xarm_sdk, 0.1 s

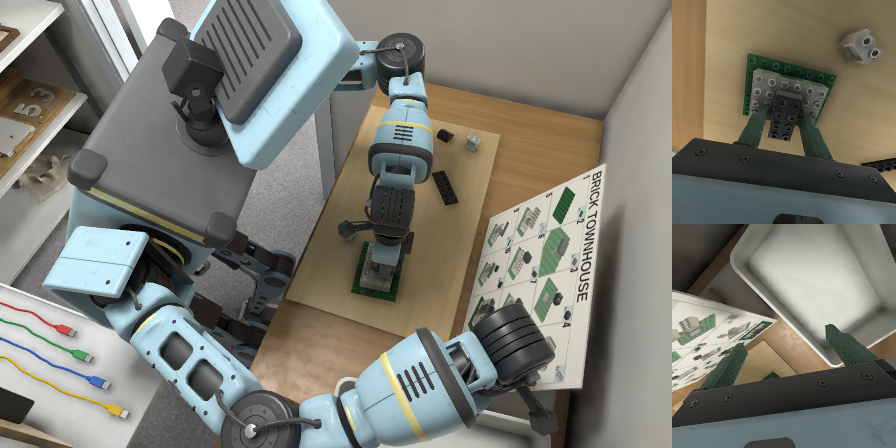R 620 -268 213, -1 -1 -100, -52 -85 1, 110. L 446 -3 60, 0 0 -100, 2 100 0, 46. Base. Camera 490 -487 986, -16 51 -85, 97 23 -4
right.set_servo_cartesian([620.2, -268.2, 213.4, 179.3, 0.0, -31.6])
right.set_gripper_position(850)
left.set_servo_cartesian([445.9, -2.9, 60.2, 179.7, 0.0, 179.1])
left.set_gripper_position(352)
base.move(0.0, 0.0, 0.0)

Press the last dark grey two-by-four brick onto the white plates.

right.set_servo_cartesian([620.2, -268.2, 213.3, 179.3, 0.0, -31.6])
left.set_servo_cartesian([445.9, -2.9, 66.7, 179.8, -0.1, 179.1])
